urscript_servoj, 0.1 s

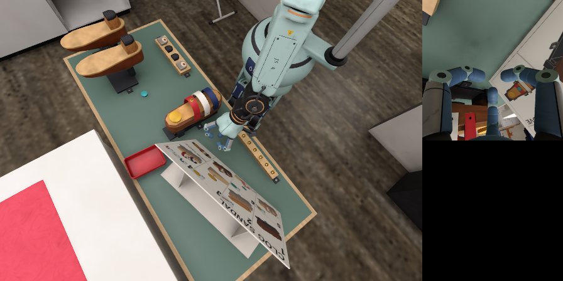R joints -15 36 124 -100 17 116, 465 64 51, 36 -17 -92, 93 -1 37, 28, tips 0 -22 132, 19 11 132, -19 12 133. Torso joints 315. Base. Camera 708 184 746, -31 -17 -94, -65 75 7
servoj([-0.2699, 0.6243, 2.1716, -1.7487, 0.2885, 2.0164])
rq_move(204)
set_thumb([0.000, -0.022, 0.132])
set_index([0.019, 0.011, 0.132])
set_middle([-0.019, 0.012, 0.133])
set_torso([0.315])
set_base([0.000, 0.000, 0.0000])

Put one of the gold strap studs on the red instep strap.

servoj([-0.3285, 0.5943, 2.1611, -1.1618, 0.3153, 1.6636])
rq_move(217)
set_thumb([0.000, -0.019, 0.132])
set_index([0.016, 0.009, 0.132])
set_middle([-0.015, 0.009, 0.133])
